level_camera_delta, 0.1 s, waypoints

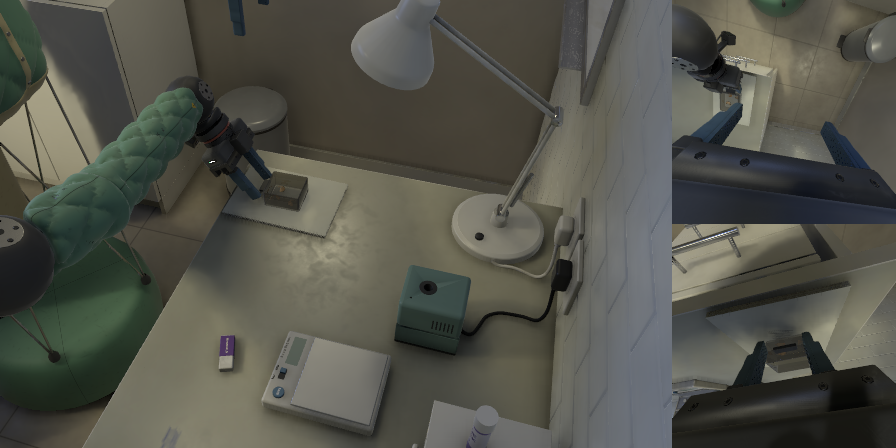R -155 836 899, 54 82 -16, 28 0 96, 50. L -160 575 1084, 0 100 0, 28 0 96, 110. Camera 1621, 0 73 69, 100 0 0

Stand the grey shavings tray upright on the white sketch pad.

R499499500500500499511 L500500500500500500500
